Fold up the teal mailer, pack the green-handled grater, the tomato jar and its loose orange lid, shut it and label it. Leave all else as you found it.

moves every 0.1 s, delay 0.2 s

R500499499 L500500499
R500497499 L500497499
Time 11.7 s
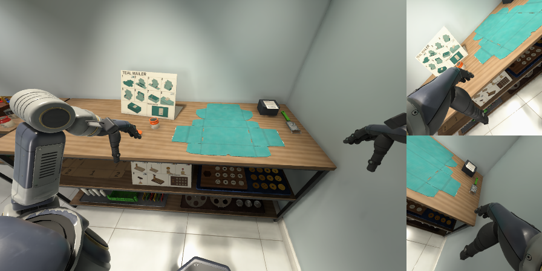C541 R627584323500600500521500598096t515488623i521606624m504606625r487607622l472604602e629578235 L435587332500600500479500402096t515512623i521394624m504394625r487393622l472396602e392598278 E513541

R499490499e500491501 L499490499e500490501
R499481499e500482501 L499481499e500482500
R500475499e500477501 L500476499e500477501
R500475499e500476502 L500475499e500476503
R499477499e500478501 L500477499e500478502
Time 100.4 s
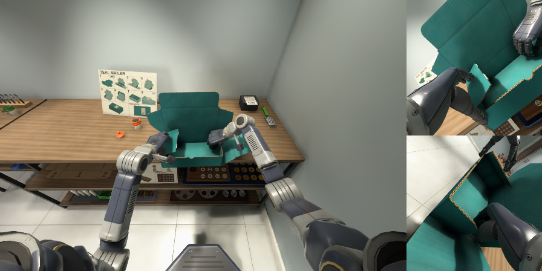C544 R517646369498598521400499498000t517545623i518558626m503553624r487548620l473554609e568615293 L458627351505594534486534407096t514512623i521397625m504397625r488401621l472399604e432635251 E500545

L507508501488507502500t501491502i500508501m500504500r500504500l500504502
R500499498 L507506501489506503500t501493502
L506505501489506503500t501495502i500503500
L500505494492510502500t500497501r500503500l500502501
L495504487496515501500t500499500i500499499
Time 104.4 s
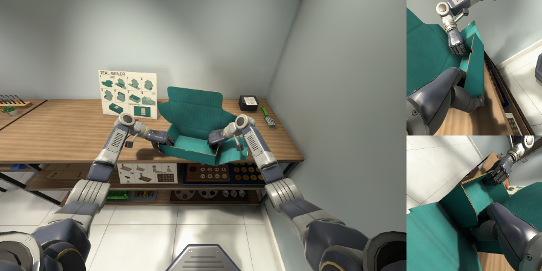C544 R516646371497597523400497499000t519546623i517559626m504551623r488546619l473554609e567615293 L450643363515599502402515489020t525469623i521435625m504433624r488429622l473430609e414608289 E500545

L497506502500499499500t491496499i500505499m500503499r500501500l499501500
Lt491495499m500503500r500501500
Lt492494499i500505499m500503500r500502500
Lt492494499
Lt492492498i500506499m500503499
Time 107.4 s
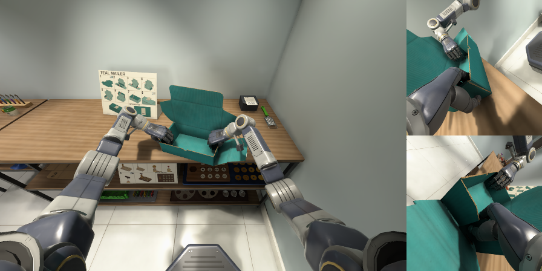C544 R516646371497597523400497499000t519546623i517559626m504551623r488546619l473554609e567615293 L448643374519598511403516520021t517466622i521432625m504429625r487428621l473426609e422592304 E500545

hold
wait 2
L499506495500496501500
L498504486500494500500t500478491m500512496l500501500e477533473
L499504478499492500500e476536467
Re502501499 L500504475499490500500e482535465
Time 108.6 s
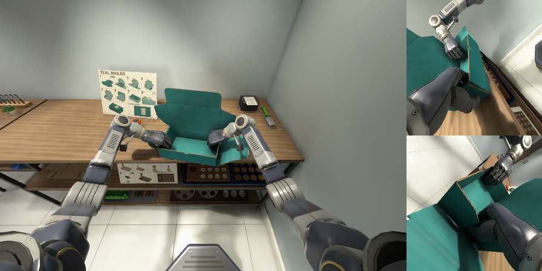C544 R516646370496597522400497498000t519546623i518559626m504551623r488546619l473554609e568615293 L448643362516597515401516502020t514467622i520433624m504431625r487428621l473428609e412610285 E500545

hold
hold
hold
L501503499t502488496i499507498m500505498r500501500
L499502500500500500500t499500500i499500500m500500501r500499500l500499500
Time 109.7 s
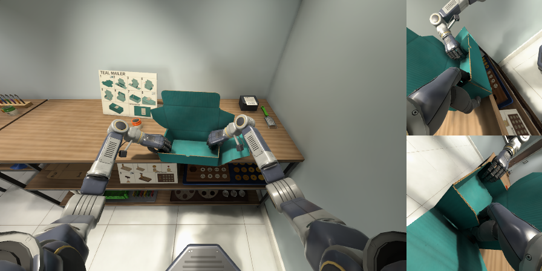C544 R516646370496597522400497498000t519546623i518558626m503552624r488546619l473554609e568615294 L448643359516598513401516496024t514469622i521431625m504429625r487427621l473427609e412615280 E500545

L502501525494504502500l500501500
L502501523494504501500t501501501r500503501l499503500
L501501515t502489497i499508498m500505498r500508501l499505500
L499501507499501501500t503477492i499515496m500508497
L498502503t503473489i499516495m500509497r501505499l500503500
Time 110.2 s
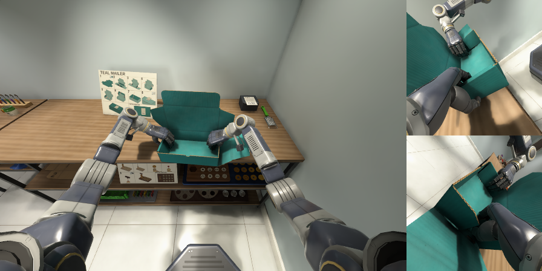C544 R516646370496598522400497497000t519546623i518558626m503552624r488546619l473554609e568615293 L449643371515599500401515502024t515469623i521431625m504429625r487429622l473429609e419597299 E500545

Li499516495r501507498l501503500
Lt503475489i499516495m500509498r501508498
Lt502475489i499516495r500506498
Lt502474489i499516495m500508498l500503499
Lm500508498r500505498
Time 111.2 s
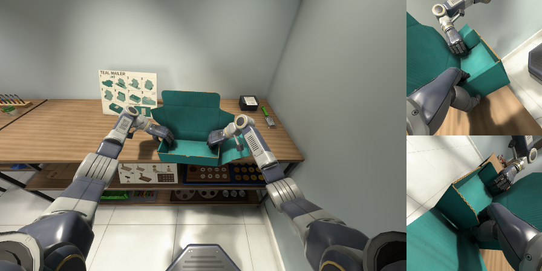C544 R516646370496597522400497498000t519546623i518558626m503552624r488546619l473554609e568615294 L449643372514599500401514504014t515464622i520436624m504435624r487434621l472434609e421594302 E500545

L494492502t502474489i500515496m501508498
L493490501
L492490501i500516495m500508497l501503500
L492490501500498499500i500516494m500509497r501504499
Li499517494l500504500
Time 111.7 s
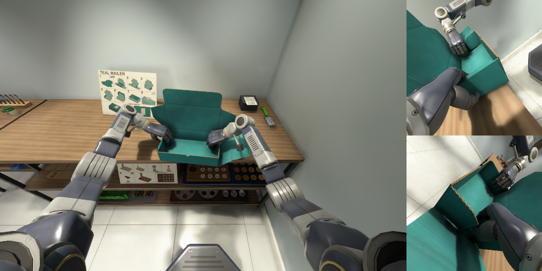C544 R516646370496597522400496497000t519546623i518559626m503552624r488546619l473554609e568615293 L447641372515599500401515504006t515458621i521438624m505437625r487435621l472433609e420593302 E500545

hold
Lt503478489r500502500l500502500
hold
hold
R504509499t500524487i502480492m501496498r500500501 L494502501505497497500t503481491i500515495l500502500
R504500499t500522489i502482493r500501501 L495508501510497497500t502484493i500513495m500507497l500501500
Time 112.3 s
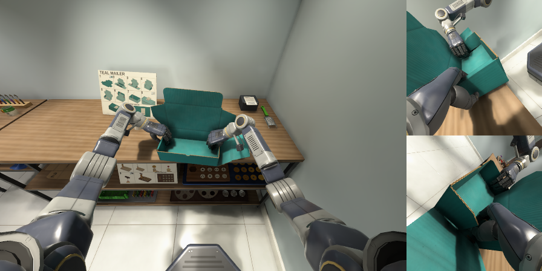C544 R515646370495597522400496497000t519546623i518559626m503552624r488546619l473554609e568615293 L447639372514599500401514505004t515457621i520439625m504438625r488436621l473432609e420592302 E500545

R502498499t499519490i502483493m501496498 L497511499512498497500t502486494i500512496m500507498
Rt498518491i500484494m500496498r500501500l500501500 L501512497512499497500t502487494i499510496m500506498l500501500e490522478
Rt498518492i500485495 L503512495512499498500t502487495i499509497m500505498
Rt498518492i500487495m500497498r500499500 L504516496512499498500t501488495
Rt499517493m501497499r500499500 L505520497512499498500t502488496i500508498
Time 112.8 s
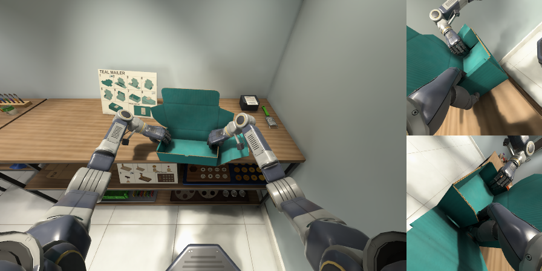C545 R517645368499598521400499498000t519545623i520558626m504553624r487548621l473554609e569614293 L447643372517597518402516506004t515458622i521440624m504438625r488436621l473433609e415601293 E500545

Ri500487496l500501500 L506522497511500499500i500507498m500503499r500501500l500501500
Rr500501500 Lt503488496i500507498m501504499
L505518497
Lr500501500
Ri499487495r500499500l500501500 Lm500503499
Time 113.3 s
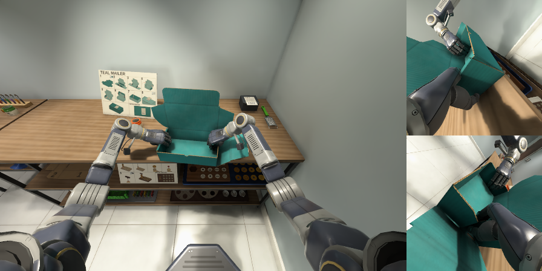C544 R517645369499598521400499498000t520545624i521558627m504553625r487548621l473555609e568614294 L447646373519592534402518508005t514460622i521442624m504439625r488437621l472434609e414610287 E500545

Lr500501500
hold
Rr500501500
Rt499514494i500490496m500498498 Lt503485494i499507497r500502500l500501500
Rt500505498i500496499m500499500r500501500 Lt505475488i499513495m500506497r500503499
R500500501t500499500i500501500m500501500 Lt505474487m500507497r500504499
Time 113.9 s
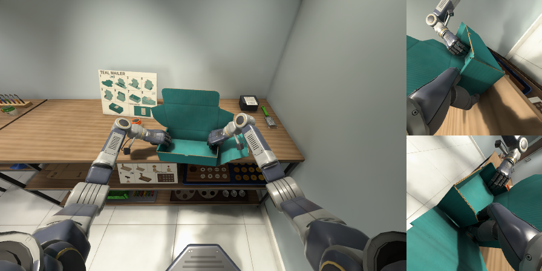C544 R517645369499598521400499498000t520545624i521558626m505553625r487549621l473556609e568614294 L447646373519592533402518508005t514461622i521442624m504440625r488437621l472434609e414610287 E500545

Rt500498500i500502500m500502500r500501500l500502500 Ll500502500
R500500500t499497500i500503500m500503500r500503500l500504500
Rt499496500i500504500m500505500r500505500l500505500
R500500500t497485500i500509499m500511500r500512500l499511501
R499499500t496486500i500506499m500510500r500516501l500509501 L505517498502500500500
R499497500l500508500
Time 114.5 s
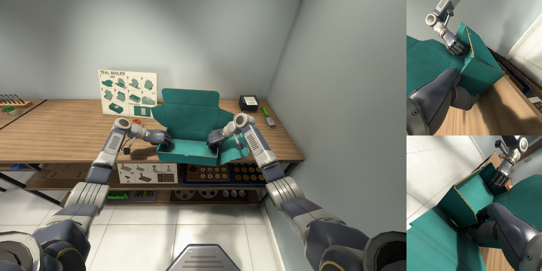C544 R517645369499598521400499498005t520540624i521563626m504558625r487552621l473560609e568614294 L447646373519592533402517508004t514460622i521443624m504440624r488438621l472435609e414610287 E500545

R500482500t497495500m500503501
R501466500500501500500
R503463499499505502500i500499500
R505470498497510505500
R506477498497513506500
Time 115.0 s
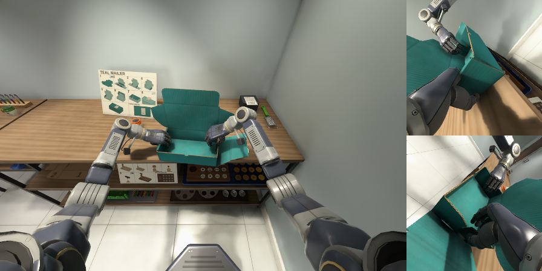C544 R516633369499598521400498501026t515527624i521568625m504567625r487567622l472570609e569611296 L447646373519592533402518508004t514460622i521443624m504440624r488438621l472435609e414610287 E500545

R506481497497514506500
R506482497497514506500
R505482497496514506500
R505482497496514506500
R508482497497513506500t500497500i500504500m500503500r500504500l500503500
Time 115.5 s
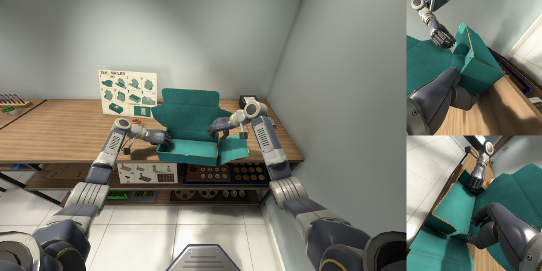C544 R519622367493598517404489525026t515526624i521567625m504567625r487567622l472570609e571613294 L447646373519592533402518508004t514460622i521443624m504440624r488438621l472435609e414610287 E500545

R523485491498508504500t500488500i500512500m500512500r500510500l501509500
R540490484499503501500t500480500i500520500m500515500r500517500l500519500
R548492481t500474500i500525500m500520501r500523500l500521499
R550491481t500476500i500524499m500523500r501520500l500521495
R549492481500500500500i500516499m500521499r500516499e521501487
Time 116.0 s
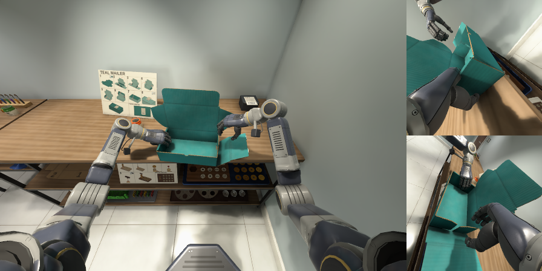C544 R531614361488598514410484540053t515513624i521582626m504579626r487580622l473584609e574616290 L447646373519592533402518508004t514460622i521443624m504440624r488438621l472435609e414610287 E500545

R548493481500502500500t500490499r500511499l500509496
R537499482500507501500i500503500r500508499
R524506484500513503500r500505500
R517510485500517504500r500502500
R515511486501518504500
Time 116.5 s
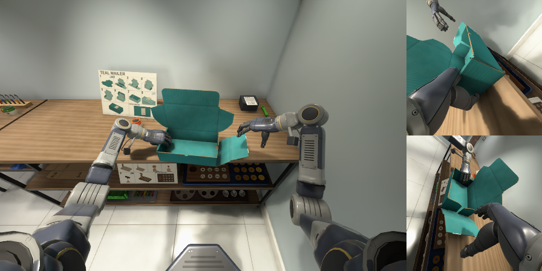C544 R555611351488598516414481547096t515490624i521603625m504603625r488603621l472602603e583619282 L447646373519592533402518508004t514460622i521443624m504440624r488438621l472435609e414610287 E500545

R514510487501518504500
R513510488501518503500
R513510487501518503500
R512510487501517504500
R512510488501517504500
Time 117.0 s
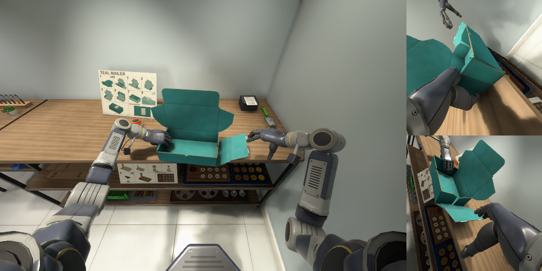C544 R564617343487596523439474575096t515490624i521603625m504603625r488604621l472602603e576631264 L447646373519592533402518508004t514460622i521443624m504440624r488438621l472435609e414610287 E500545

R511511489501517504500
R508521491503515504500
R503533494506512504500
R493539496508508504500
R483537498508507503500
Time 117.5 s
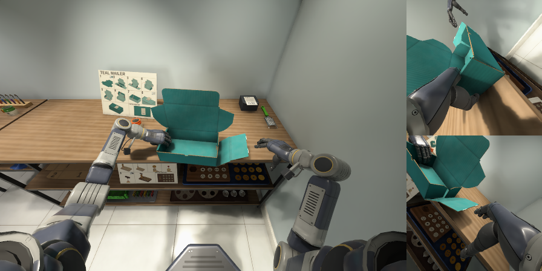C544 R568625338487594531464466587096t515490624i521603625m504603625r488604621l472602603e566636252 L447646373519592533402518508004t514460622i521443624m504440624r488438621l472435609e414610287 E500545

R469516501505508501500
R457492502500509500500
R451481503498511500500
R450480504498512499500
R451482508498511499500
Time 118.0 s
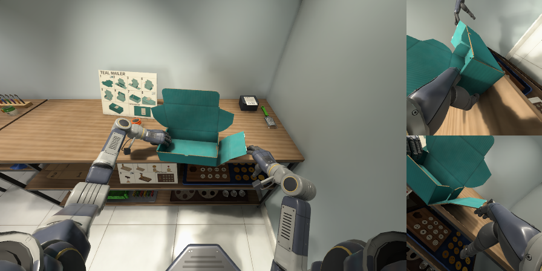C544 R553633338490591540479459589096t515490624i521603625m504603625r488604621l472602603e550637232 L447646373519592533402518508004t514460622i521443624m504440624r487438621l472435609e414610287 E500545

R453485515498511500500
R457489524498512500500
R461492530499511500500
R469495523500507500500e509491551
R479498510
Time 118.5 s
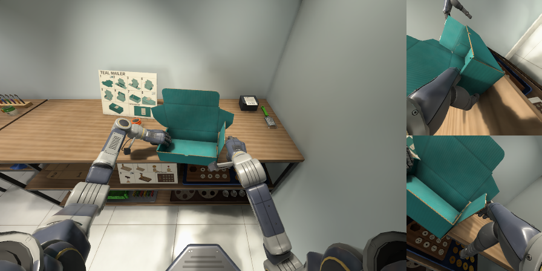C544 R527625346500592538498462592096t515490624i521603625m504603625r488604621l472602603e560638248 L447646373519592533402518508004t514460622i521443624m504440624r487438621l472435609e414610287 E500545

R490500502
Ri502502499
R500501501
Ri503502499
hold
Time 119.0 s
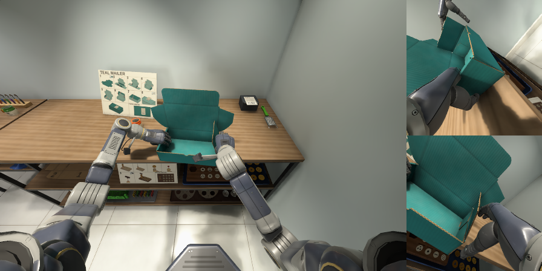C544 R519623350501592538502462592096t515490624i519602625m504603625r488604621l472602603e562635262 L447646373519592533402518508004t514460622i521443624m504440624r487438621l472435609e414610287 E500545

R499500500i503502500
R493502501501498500500
R486503502503497500500i503502500
R480506502502495500500
R478509503500492500500
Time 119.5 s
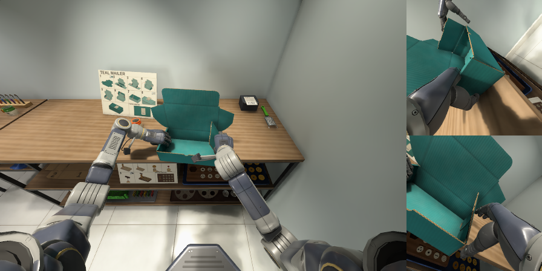C544 R516624350501592540501460592096t515490624i521604625m504603625r488604621l472602603e561635262 L447646373519592533402518508004t514460622i521443624m504440624r487438621l472435609e414610287 E500545

R483512505494491500500i503499500
R491513506487491499500
R495510506486492499500i502498501
R495507504489494499500i501498501
R495506503491495499500i499498501
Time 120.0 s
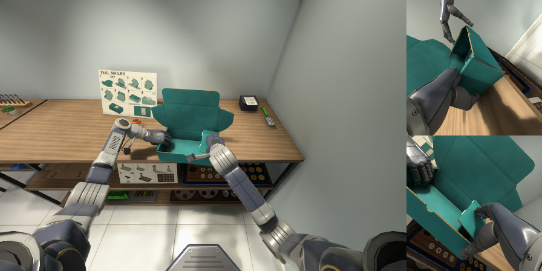C544 R509629352497595530489470595096t515490624i523605624m504603625r488604621l472602603e561633267 L447646373519592533402518508004t514460622i521443624m504440624r487438621l472435609e414610287 E500545

R495505503491495499500i498499500m500499501
R498503501492493499500i498500500
R502502499495491499500m500498501
R504502498496491499500
R504501497496491500500
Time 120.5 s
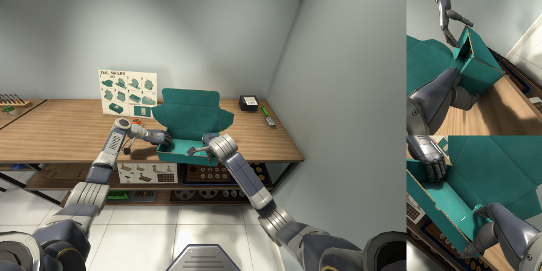C544 R506631352497599514477486596096t515490624i522601626m504605625r488604621l472602603e561629276 L447646373519592533402518508004t514460622i521443624m504440624r487438621l472435609e414610287 E500545

R505501495497487499500m501497501
R507500494497484499500t500505501i500498501m500495501r500496500l500498501
R507500497497482499500t500506500i500496500m500494500r500495500l500496502
R507501503498481499500t500506500m500492500r500495500l500497502e512494506
R507502507499482500500t500505500i500496500m500495500r500495500e512493508
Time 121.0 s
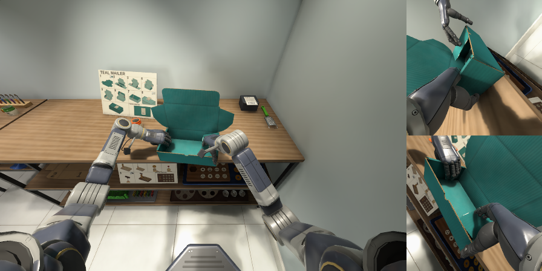C544 R509631349496600507450492586093t515494624i521601626m504603625r488601621l472600604e565628277 L447646373519592533402518508004t514460622i521443624m504440624r487438621l472435609e414610287 E500545

R507502508499482500500t500506500i500496500m500495500r500495500l500497502
R506502508500482500500t500501500i500495500m500495500r500495500l500496502
R505502510500481501500i500496500m500495500r500495500l500496502
R505502511500481501500i500496500m500494501r500495500
R505502510500482501500i500495500m500494500r500495500l500496502
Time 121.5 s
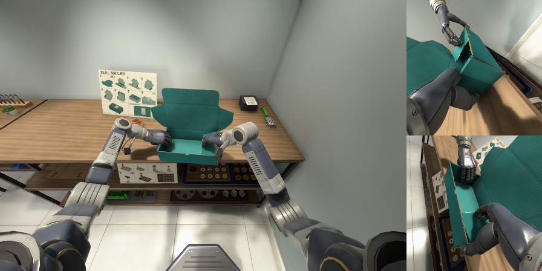C544 R512631353494600505423492563083t516497624i521594625m504595625r488593621l472595607e571624282 L447646373519592534402518507004t514460622i521442624m504440624r488438621l472435609e414610287 E500545

R504503509500482500500m500495500r500495500l500496502
R503503509501481500500i500496500m500495500r500495500l500496501
R502503509501481501500i500495500m500495500r500495500l500496501
R502504509500482501500m500495500r500495500l500496500
R501505508500487500500i500495500m500495500r500495500l500499499
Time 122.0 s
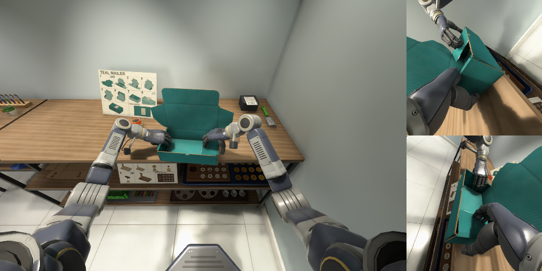C544 R513632358491600503406490532076t516497624i521587626m504588625r488586621l473587610e572618289 L447646373519592534402518507004t514460622i521442624m504440624r488438621l472435609e414610287 E500545

R500505507500492500500i500495500m500495501r500495500l499498499
R500506505500496500500i500495500m500495501r500495500l499497498
R500507505i500495500m500501500r500495500l499496498
R500508504i500495500r500496500l500500499
R501509504500500501500t499502501i500499500m499500500l500498500
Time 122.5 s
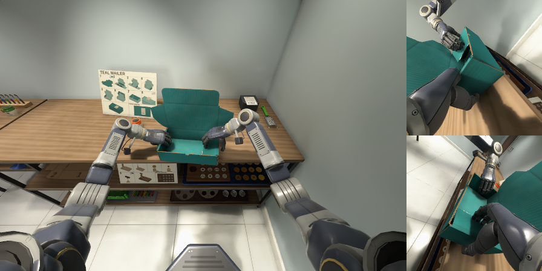C544 R513634361490599502402490518069t516497624i521581626m505583625r488579621l473580610e572614293 L447646373519592534402518507004t514460622i521442624m504440624r488438621l472435609e414610287 E500545

R502509504t500510501i500497500m500496500r500499500
R502508504m500496500
R502508504500501501500
R503508504t500505500i500496500m500497500l500498500
R504508504t500505500i499495500m500496500l500496500
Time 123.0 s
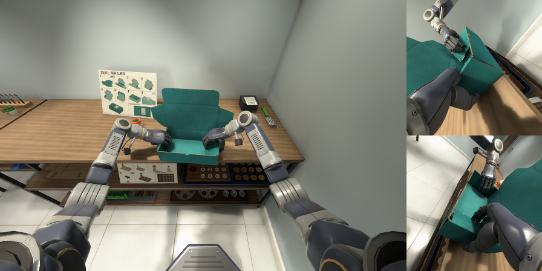C544 R513638363489599502402489517058t515506625i521577626m504581625r488577621l473578609e571614293 L447646373519592534402518507004t514460622i521442624m504440624r488438621l472435609e414610287 E500545

R504508504500500501500m500496500l500496500
R504507503t500505499i499494499m500496499l500496500
R505507503t500505499i500493499m500495500l500495500
R506506503t500505499i500493499m500495500l500495500
R507505503500500501500t500505499i500493499m500495500l500495500
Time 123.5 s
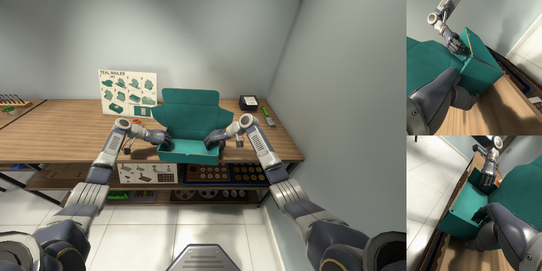C544 R515642364487599502402487518047t516512625i521573625m504576625r488576621l472573609e571615292 L447646373519592534402518507004t514460622i521442624m504440624r488438621l472435609e414610287 E500545

R507505503t500505500i500493500m500495500l500495500
R506504503500500501500t500506500i500493500m500495500r500499500l500496500
R505503503t500507500i500493499m500495500l500499500
R505503503500501501500t500508499i499491498m500494499l500499500
Rt500509499i499490498m500493499r500499500
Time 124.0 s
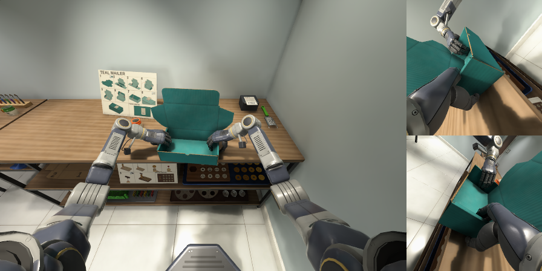C544 R518644365485599502403485517032t516520624i521566626m504569625r488576621l473567609e572615292 L447646373519592534402518507004t514460622i521442624m504440624r488438621l472435609e414610287 E500545

Rt500508499i499489498m500493499r500499500
Rt500507499i500489498
Rt501508498i500488497m500493498r500498500
Rt501509498l499498500
R506501501500500499500t501510497i499488496r500498500
R508498500t501511497i498487496m500492498r500498500
R509495500t501512497i498486496r500498500l500498499
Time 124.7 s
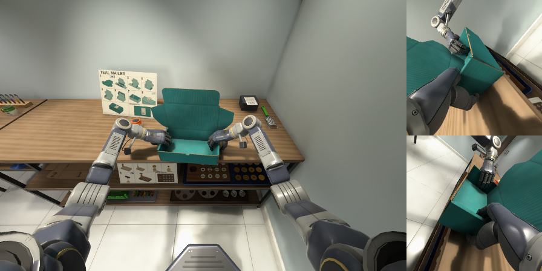C544 R518644366484599503403484518024t516526624i522565626m504567626r488574621l473567609e572615292 L448646373519592534402518507004t514460622i521442624m504440624r488438621l472435609e414610287 E500545

R508494500500500500500t501512497m500491497r500498500l500497499
R508493500t501512496i499484494r500498500
R509493500500500499500t501512496i500482494m500489496r500498500l501498500
R510492500t501512496r500497500 L500517497502500501500
R510492500t501511497i499482494m500490496l501497500
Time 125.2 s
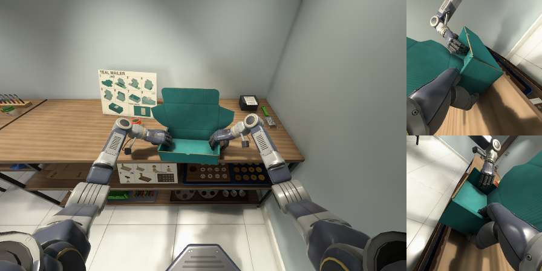C544 R520642365484599503403484516022t516529623i521566626m504567626r488571621l473567609e573615292 L448646373520592533402518508004t514459622i521441625m504440625r487438621l472435609e414610287 E500545

R509495500500500500500m500490496r500497499
Rt500511497i498478493m500486496r500497499l500496499 L500517498
R506498501t500512496i499478492m501486495
Rt501513496i499478492m501486495
Rt501516494i500479492m501488495r500499500
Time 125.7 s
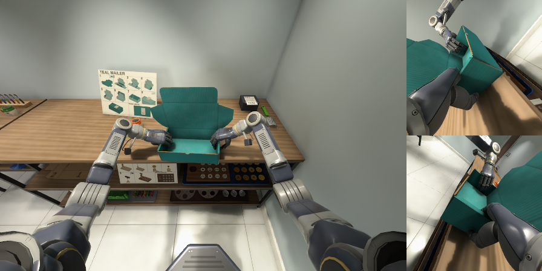C544 R521639364485599502402484515011t516536621i520561626m504563625r488567621l473567609e574614292 L448646373521592533402519509004t514458621i521441625m504439625r487437622l472435609e415610287 E500545

Rt501517493r500499500l500498500
R505499501501502500500
R504505501506502500500t501513495i503482493m500491496l500498500
R502512501513501500500t501510497i503483494m500491497
R500516501516501499500t501509497i503484494m500492497
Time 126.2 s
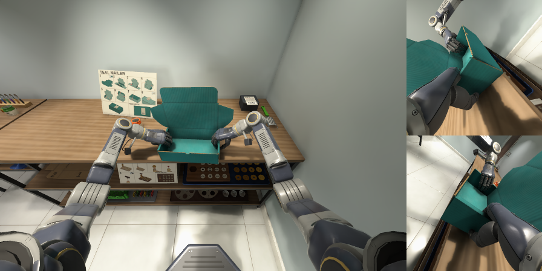C544 R522639364485599503402485515004t515538621i517556625m505557625r488565620l473564608e574614292 L448646373521592533402519509004t514458621i521440625m504439625r487437622l472435609e415610287 E500545

R498517500516501498500t500509497i501485494l500501501e502518476
R497518500517501498500t499509497i500487495
R496523500515500498500i499489495m500494497
R497519501509500499500t501510497m500495498l500499500
Rt503513496i499492497m500497499
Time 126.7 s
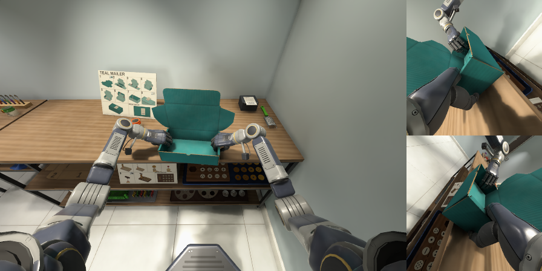C544 R521646366487595530402483511004t515535622i521553625m504555625r488565620l473564609e573623282 L448646373518592534402517508004t514459622i521441625m504439625r487438622l472435609e414610287 E500545

R499516501501499499500
hold
Rt502513496r500500501l500499500
hold
hold
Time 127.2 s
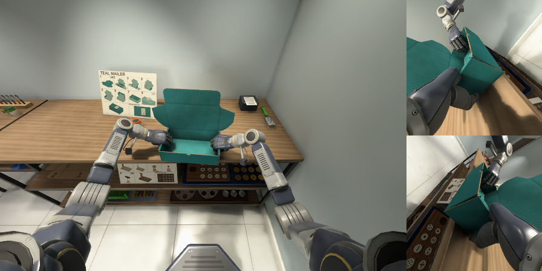C544 R520646367488592538402483511005t514532623i520551624m504553624r488565621l473562609e573625279 L448646374518592534402517508004t514459622i521441625m504439625r487438622l472435609e414610288 E500545

R499511501r500499500l500499500e498499495 L498512498e501503494
R499503501e498491495 L498504498e501495494
R499493501e498484496 L498495499e501488494
R499484500t502514496i500490497m500496499r500499500l500499500e499481497 L498485498e501484495
R499479497e499480497 L499479497e500482497
R500484496i500489496m500494498r500499500e500484498 L500484496e501484499
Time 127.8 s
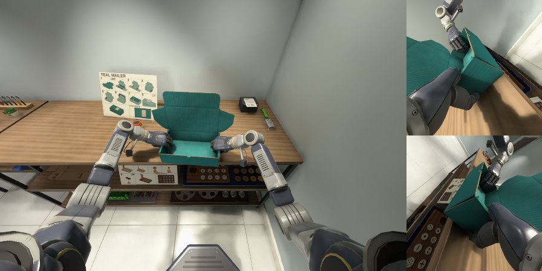C545 R520650365489592537402484510005t514533623i520552625m504554624r488564621l473561609e573627276 L448650372518593533402516508004t514459622i521441625m504439625r487438621l472435609e415612285 E500545

Rt503515496i499488496m501493498r500499500l500499500
hold
hold
hold
hold
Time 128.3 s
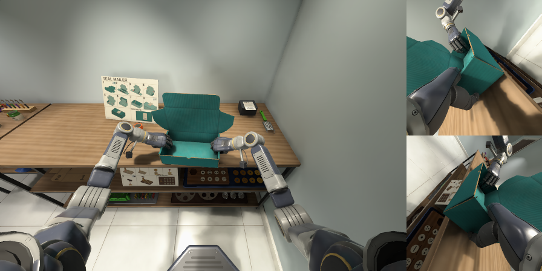C545 R520650365488592538402483510005t515532624i521551626m504553625r488563621l473560609e573626275 L448651372519592535402517508004t514459622i521441625m504439625r487438621l472435609e415612284 E500545

R498500508500499500500t502517494m500495497r500499500l500499500 L497500506500498500500
R495502518500498500500 L494502513500496500500
R494503523500497500500 L492502517500496499500
R494503522500497500500 L492502517500496499500
R494502522500497500500 L492502516500495500500
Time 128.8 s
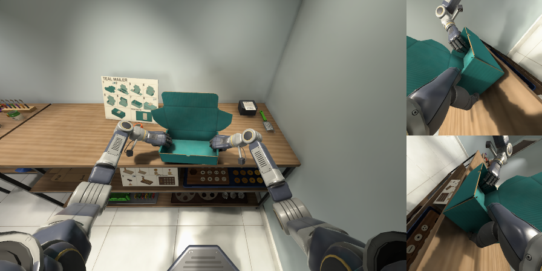C545 R518651370487592537402483508005t515532624i521551626m504553625r488562621l472559609e573624280 L446651376517592535402517505004t514459622i521441625m504439625r487438622l472435609e415610286 E500545

R495502521500497501500 L492502514500495500500
R496502519501497501500 L494503511
R496503516501497500500 L495505508500497500500
R498506510 L497506503
R499508504 L499507500
